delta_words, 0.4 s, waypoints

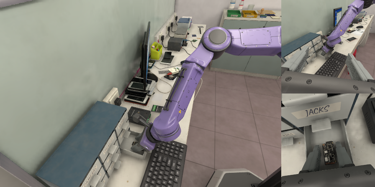R -46 583 349, -54 82 20, 35 0 94, 39. L 106 322 55, -28 21 94, 93 30 21, 94. Camera 609, -3 65 76, 100 5 0

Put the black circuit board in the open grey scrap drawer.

R right 6 up 28 near 3 tipright 1 open 1 L right 0
